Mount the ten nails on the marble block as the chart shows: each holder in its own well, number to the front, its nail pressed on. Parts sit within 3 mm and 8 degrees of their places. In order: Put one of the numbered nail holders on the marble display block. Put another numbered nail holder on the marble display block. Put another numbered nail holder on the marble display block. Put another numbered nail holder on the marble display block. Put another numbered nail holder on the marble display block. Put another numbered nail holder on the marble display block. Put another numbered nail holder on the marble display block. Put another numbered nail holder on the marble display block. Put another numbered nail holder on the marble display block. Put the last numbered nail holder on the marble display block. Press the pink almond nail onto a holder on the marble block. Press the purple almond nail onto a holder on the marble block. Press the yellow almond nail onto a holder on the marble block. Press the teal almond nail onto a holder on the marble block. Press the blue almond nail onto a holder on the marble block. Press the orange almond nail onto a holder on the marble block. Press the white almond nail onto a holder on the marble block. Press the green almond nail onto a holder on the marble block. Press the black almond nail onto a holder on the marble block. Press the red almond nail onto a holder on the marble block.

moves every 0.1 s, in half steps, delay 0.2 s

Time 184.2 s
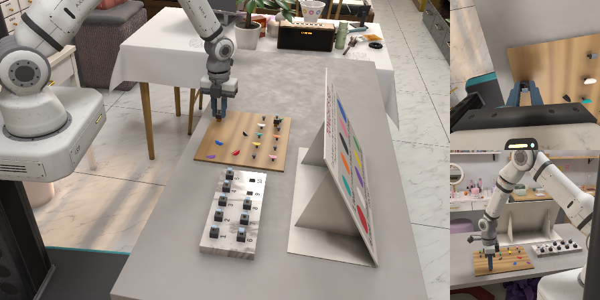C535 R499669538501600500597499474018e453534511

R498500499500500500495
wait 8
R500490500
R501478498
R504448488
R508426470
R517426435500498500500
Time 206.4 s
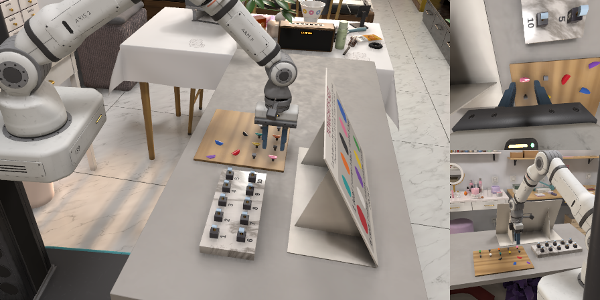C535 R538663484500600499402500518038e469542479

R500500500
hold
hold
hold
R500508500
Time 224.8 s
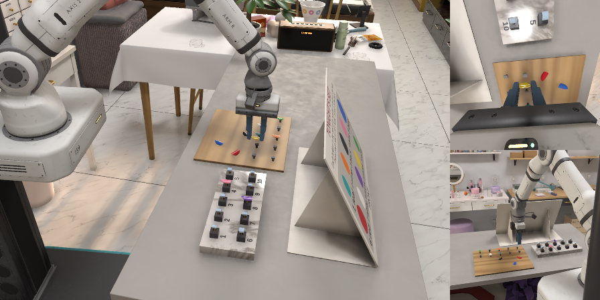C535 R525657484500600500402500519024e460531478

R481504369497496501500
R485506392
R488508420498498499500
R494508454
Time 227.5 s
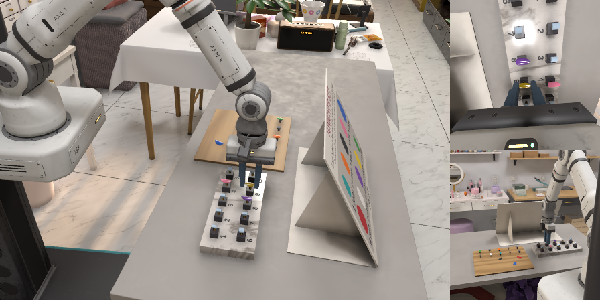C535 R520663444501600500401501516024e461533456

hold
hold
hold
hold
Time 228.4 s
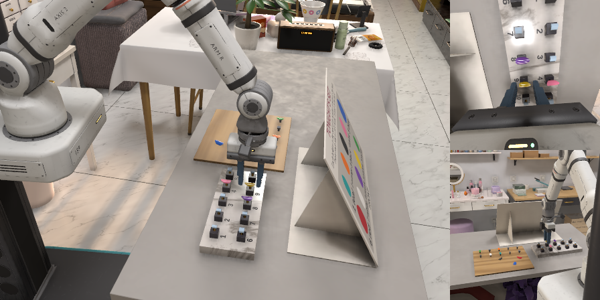C535 R520662444500600500401500516033e460532456

R519484631
R520496638500502500500
R520500638500502500500
R519500637
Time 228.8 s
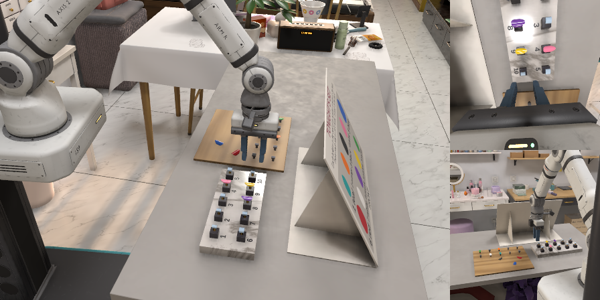C535 R523656464500600500401500517033e459529468

R519500637503502499500
R519508632502504501500
R520518622
R514530592
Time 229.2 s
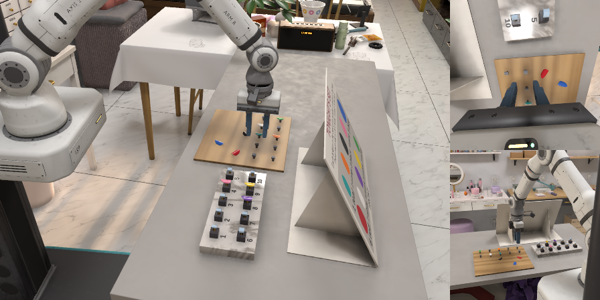C535 R527656493500600500402500518033e461532483

R508538560501502498500
R504532527
R503520508
R500508500
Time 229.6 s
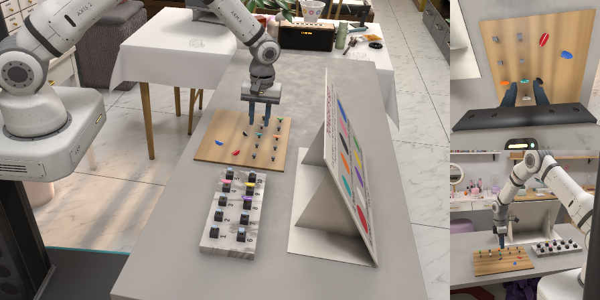C535 R530661512500600499402500520033e464539494

R498504499
hold
hold
hold
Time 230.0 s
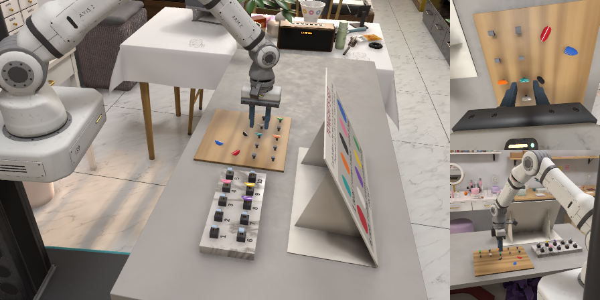C535 R530664514500600500402500520033e465541495

R500506500
R500516500
R502526501
R502530501
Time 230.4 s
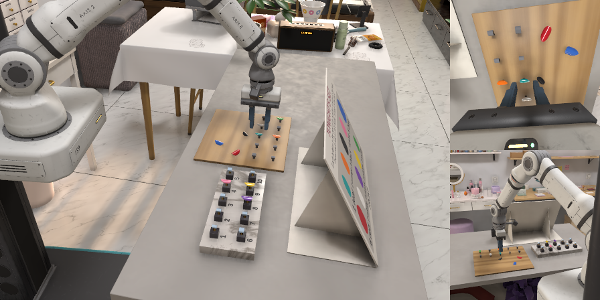C535 R530665514500600500402500520033e465542495

R500524500
R498516499
hold
R500502500
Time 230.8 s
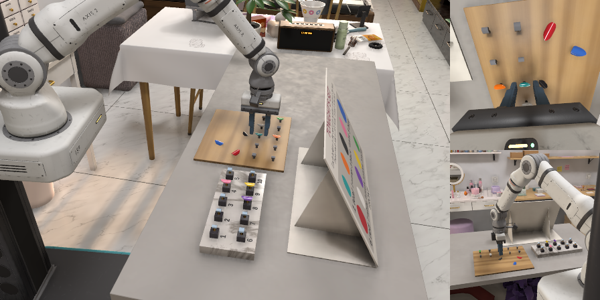C535 R530671514500600500402500520033e467545495

hold
R500498500500500500480
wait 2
R500500500
hold
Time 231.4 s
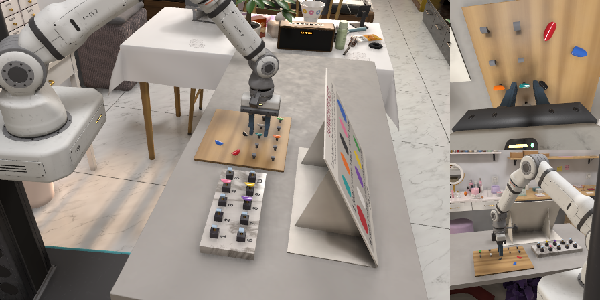C535 R530671514500600500402500520033e468546495

hold
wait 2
R500490500
R499478497
R494450481
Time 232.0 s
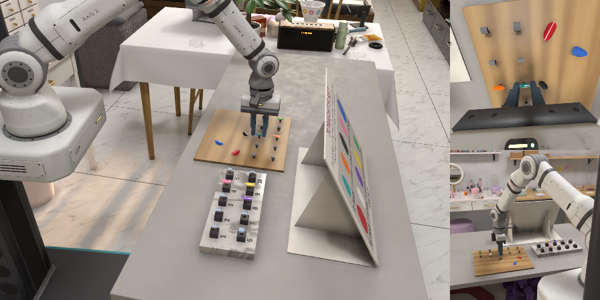C535 R530671514500600500402500520022e468546495

R486428457
R475432420
R465456391
R463480374500498500500
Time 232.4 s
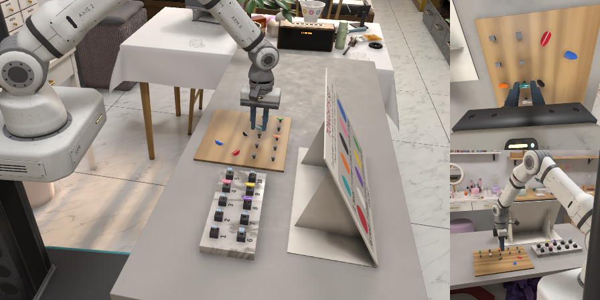C535 R529662510500600500402500520022e464539492

R461492368
R459498368499498502500
R460500366
R462500367
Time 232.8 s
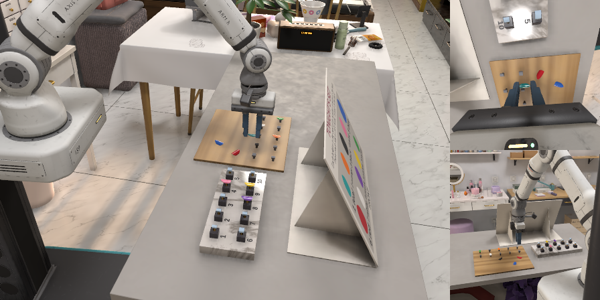C535 R522656485501600501402501519022e458529479

R461500368
R461500368498498499500
R459500368
R459500368
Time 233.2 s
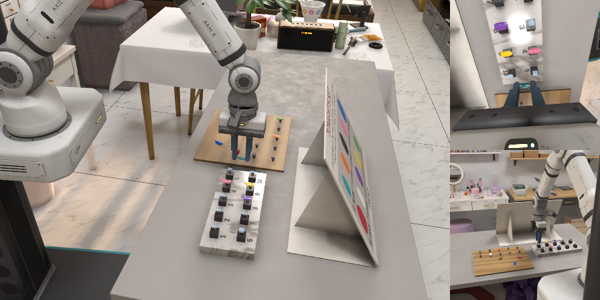C535 R514656458500600501402500519022e455525464

R461500368
R463500374
R463502381499498502500
R471504402
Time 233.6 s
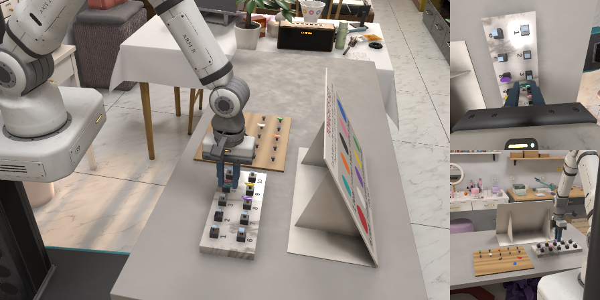C535 R505656431500600501402500518022e450524449

R477508426
R488508456498500499500
R495506479
R498504495
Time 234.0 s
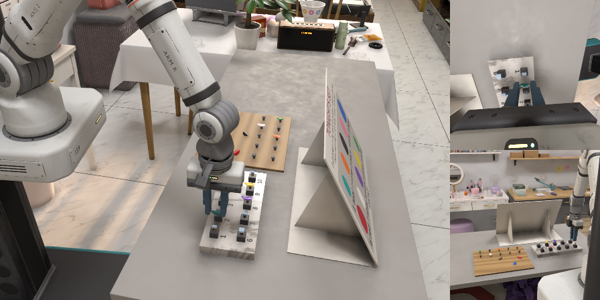C535 R500657412500600501402500517022e448526438

hold
R500502500
hold
hold
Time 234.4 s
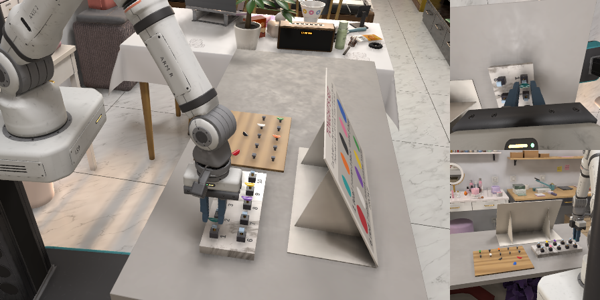C535 R498658408500600500401500517022e447527436

hold
R500508500
R500516500
R500520500500502500500
R500518500
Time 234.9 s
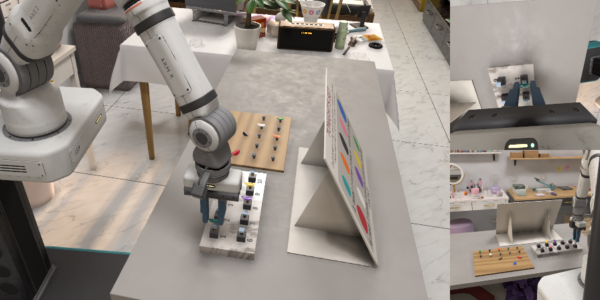C535 R498659408500600500401500517022e448527436

R500514500
R500514500
R500514500
R499516502
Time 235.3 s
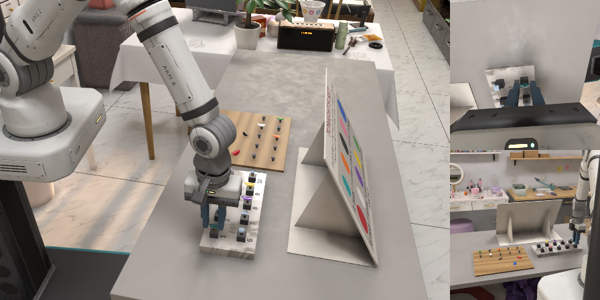C535 R499663408500600500402500518022e450529435

R500522500
R500524500
hold
R499526502
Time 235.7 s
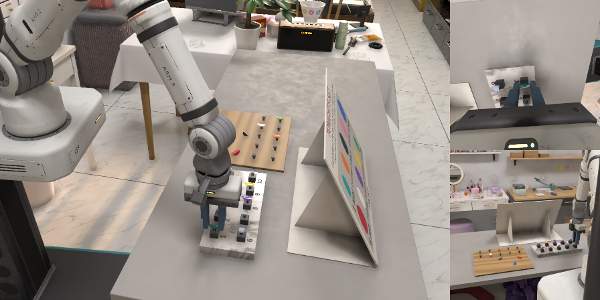C535 R499663408501600500402501518022e450530435

hold
hold
R499512502
R497502501501500503510
R497500501
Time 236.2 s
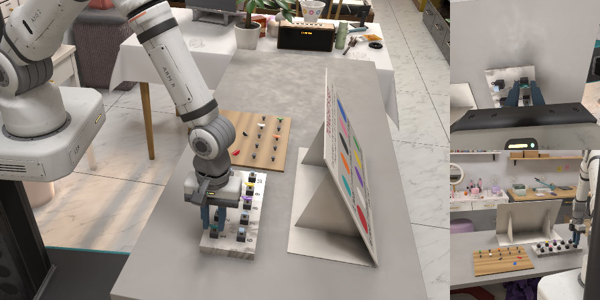C535 R499663408501600500402501518023e450530435

hold
R500500500
hold
hold
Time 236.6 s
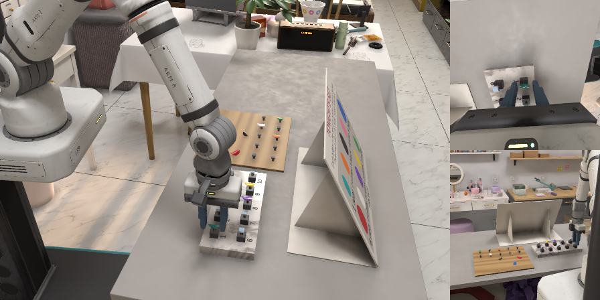C535 R498663408500600500402500518033e450530435

hold
R499490502
R500478509
R501466538
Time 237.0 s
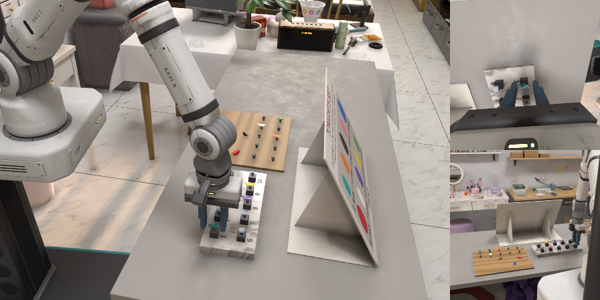C535 R498663408500600500402500518033e450530435

R502462577500502500508
R503472611500508500500
R502486631500514500500
R502496638501516498500
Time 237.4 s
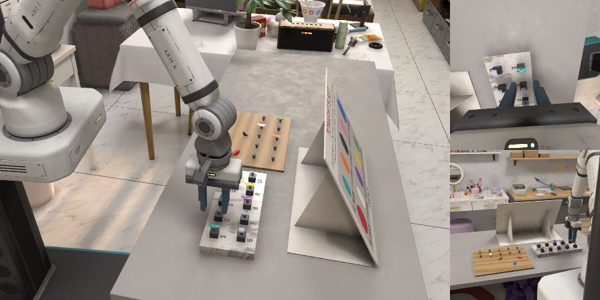C535 R499658415500600500402500519036e448525441

R502498640503518499500
R502498640502518501500
R502500640502520501500
R503500640500520500500
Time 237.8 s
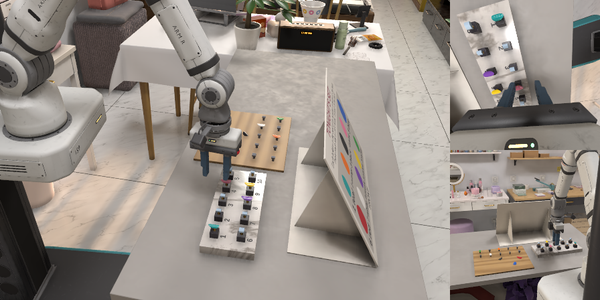C535 R499656446500600500405500531041e448520456

R503500640500518500500
R502502640502518501500
R502504638503518499500
R503514631503520499500
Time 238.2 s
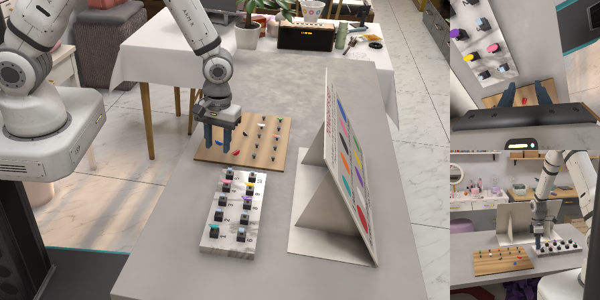C535 R499656475500600499410500543041e448519472

R503526620503518499500
R503542589502516501500
R503550553502512501500
R501540521500508500500
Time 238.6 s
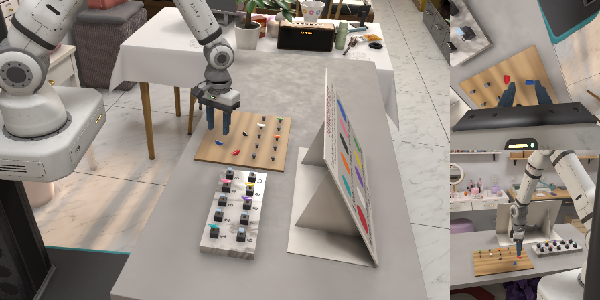C535 R500659501500600500416500555041e450522486

R502522505
R502508501
R500504500
hold
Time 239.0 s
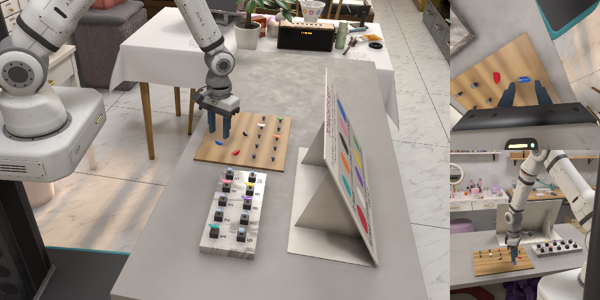C535 R500666505500600499419500559041e454527492

hold
R500508500
R500518500502498501500
R500526500
R502528501
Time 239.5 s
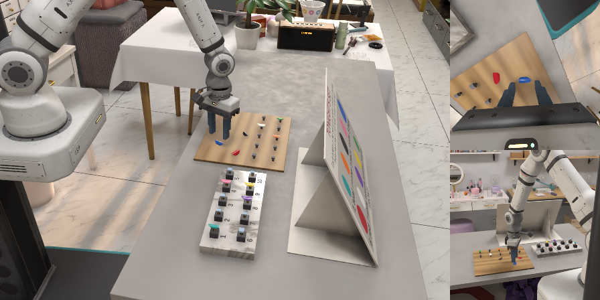C535 R500667505500600500419500559041e455528492

R500524500
R500516500
R500508500
hold
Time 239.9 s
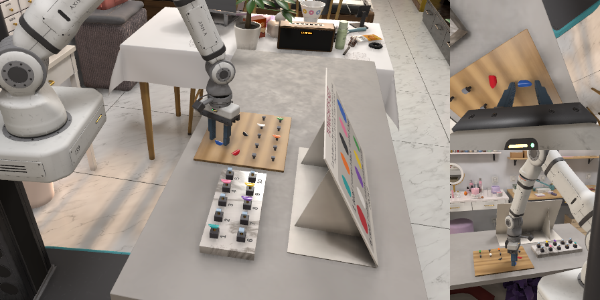C535 R500673505500600500419499558041e458532493

hold
R500498500498500499479
hold
R498500499500500500500
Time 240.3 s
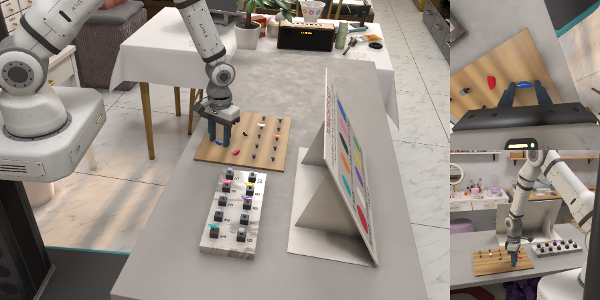C535 R500674505500600500419499558041e459532493

R498500499
hold
hold
R500492500
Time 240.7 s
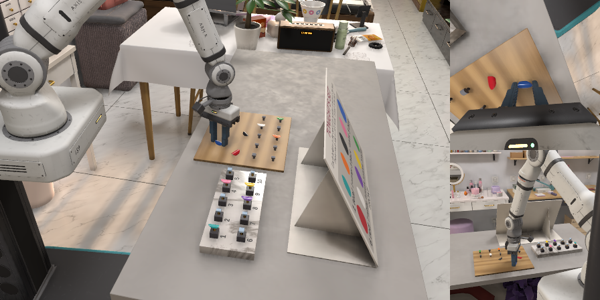C535 R500673505500600500418500558030e458532493

R501478498
R502448492500498500500
R502422479500494500500
R508422444500486500500
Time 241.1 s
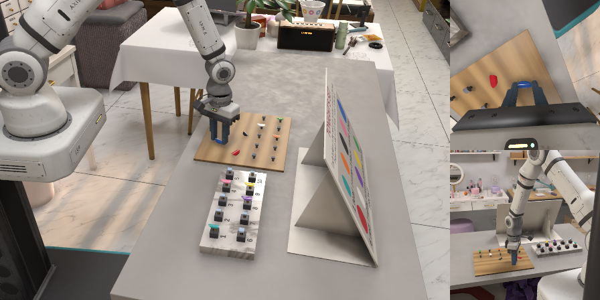C535 R500672505500600500418500558030e457531493

R514440406500476500500
R519466382500468500500
R518484375500466500500
R517498377498466499500
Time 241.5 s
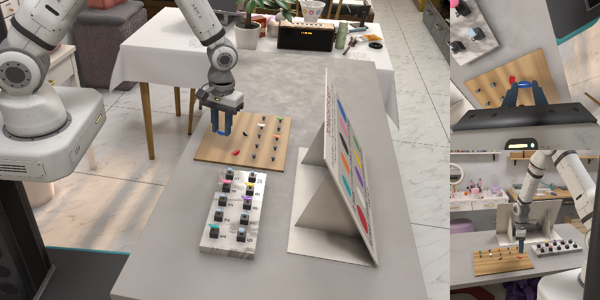C535 R502656491500600501412500547030e450522484

R518504384498466499500
R514508404498470499500
R512508428498476499500
R505508458497486501500
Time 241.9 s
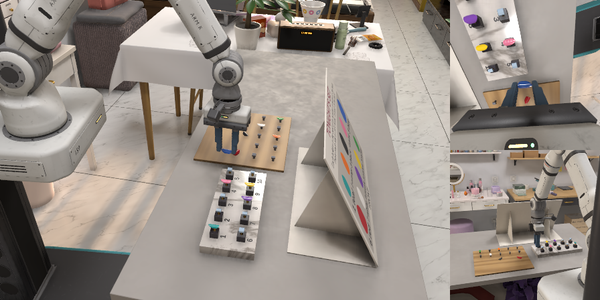C535 R506656467500600501403500525030e451521470

R503508481
R502506496500498500500
hold
R500500500
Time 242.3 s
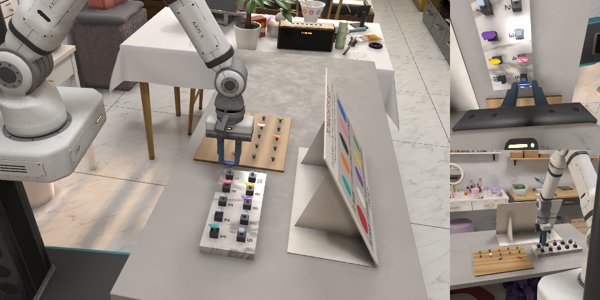C535 R507658459500600500401500516030e453523465

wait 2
R500508500
R500516500500502500500
R500518500
R500516500
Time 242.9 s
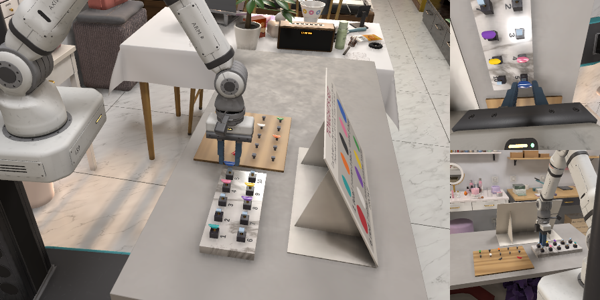C535 R507658459500600500401500516030e453524464

R498516499
R500516500
R500514500
R500516500
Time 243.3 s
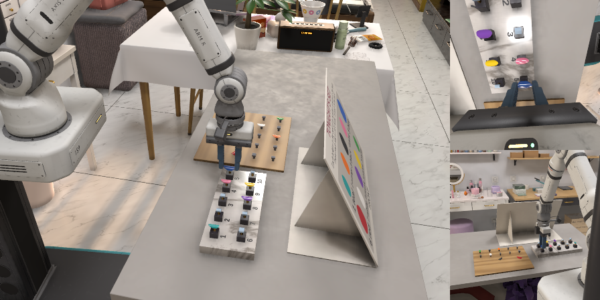C535 R507662459500600500401500517030e456526464

R500520500
R500524500
hold
hold
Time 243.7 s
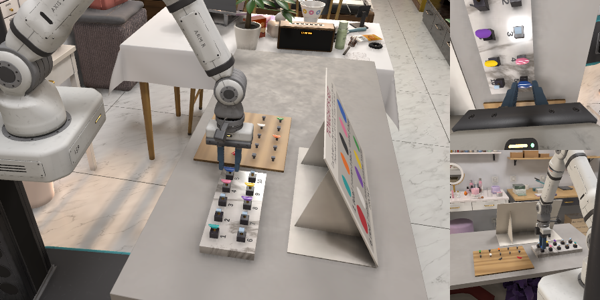C535 R507663459500600500401500517030e456526464

R500512500
R498502499499500502510
R498500499500500500509
R500500500500500500500
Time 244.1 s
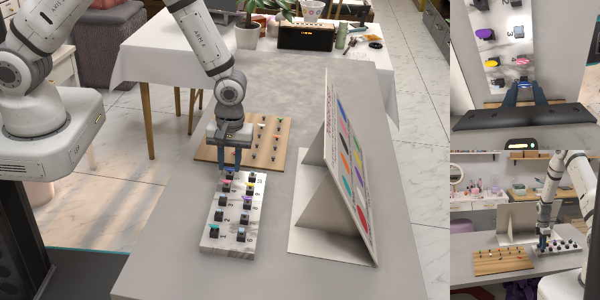C535 R507663459500600500401500517030e456526464

R500500500
hold
hold
hold
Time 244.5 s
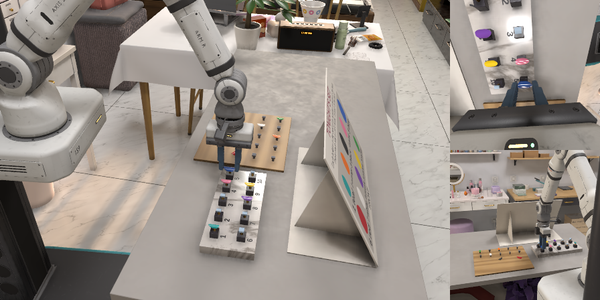C535 R507663459500600500401500517030e456526464

hold
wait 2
R500490500
R504482506
R521472530
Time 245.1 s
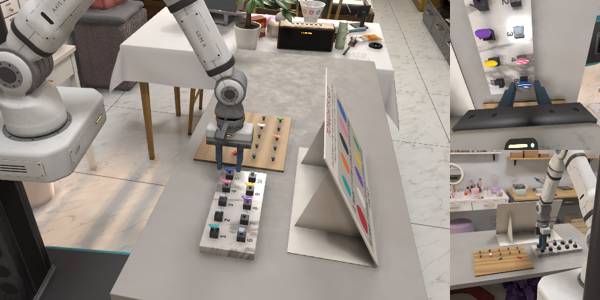C535 R507663459500600500401500517039e456526464

R540468558
R559474583
R566486596
R570496602500502500500
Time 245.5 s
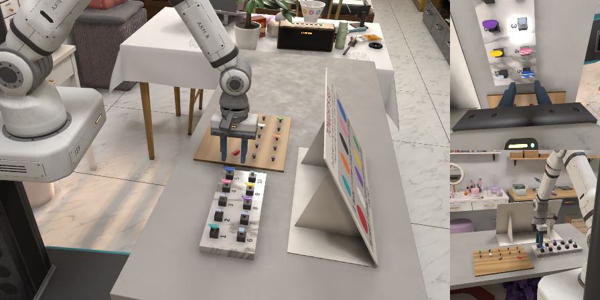C535 R511658465500600500401500517039e455525468

R571500603
R572500601
R572502601503502499500
R570510598
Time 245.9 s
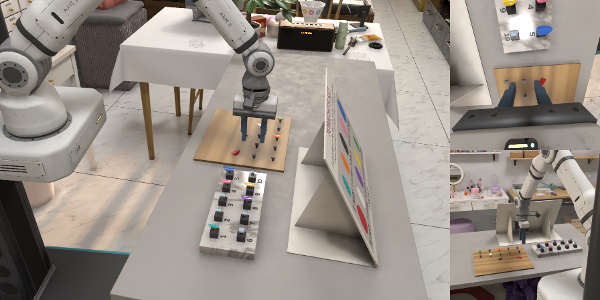C535 R525656485500600499402500517039e460531479

R562518590501502498500
R546530568500502500500
R529538544
R513532518
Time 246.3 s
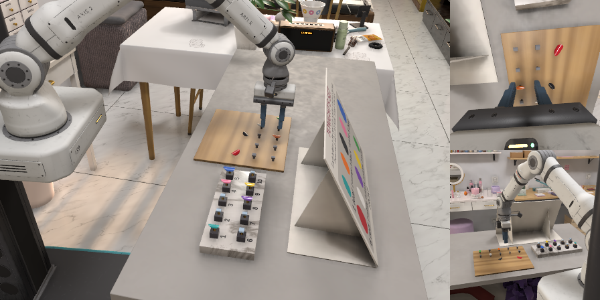C535 R538657503500600500402500518039e467542489

R504518504
R500506500
R500504500
hold
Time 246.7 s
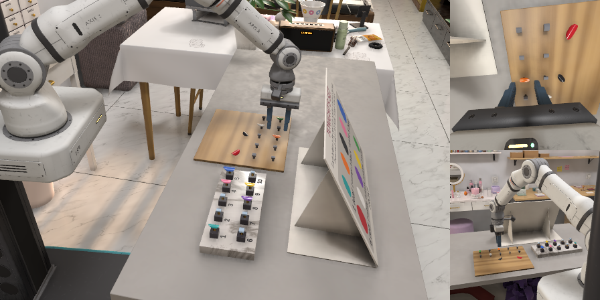C535 R544664511499600500402500519039e471550493

hold
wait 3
R498500499500498500500
R498500499500492500500
R498500499500490500500
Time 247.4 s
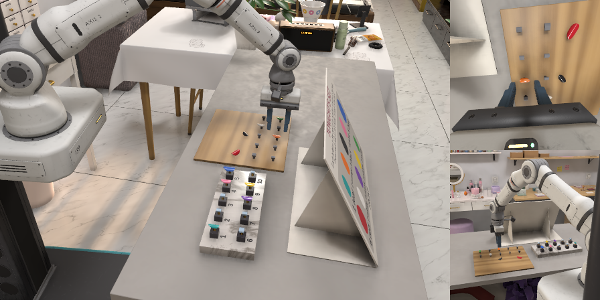C535 R544664511500600500402500519039e471550493

R500498500500492500500
hold
R499500502500498500500
hold
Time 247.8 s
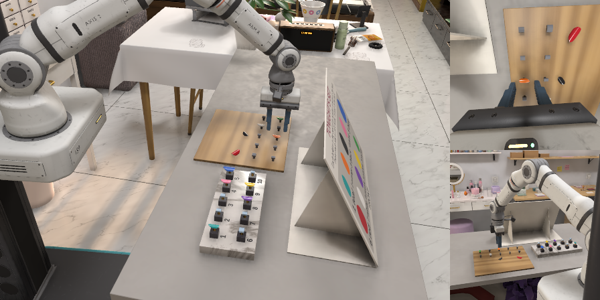C535 R544664511500600500401500514039e471550493

hold
hold
R500506500500506500500
R500516500500510500500
R502526501500510500500
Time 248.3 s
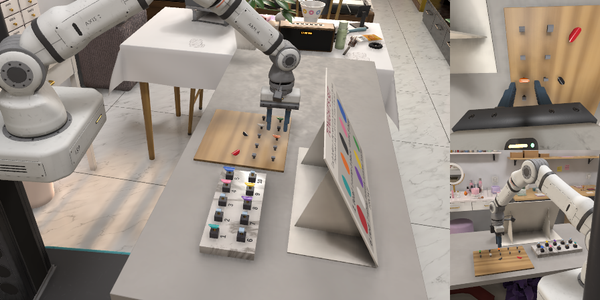C535 R544665511500600500401500513039e471550493

R502528501501508498500
R500522500
R498516499
hold
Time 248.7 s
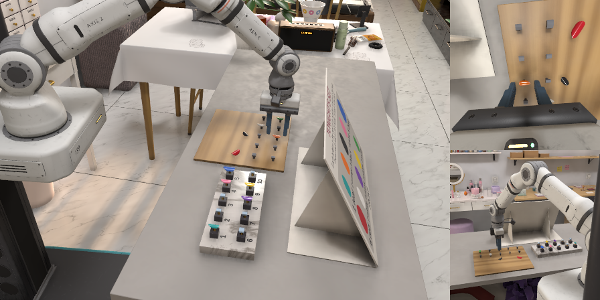C535 R544669511500600500402500519039e472553493

hold
hold
R500498500500500500476
hold
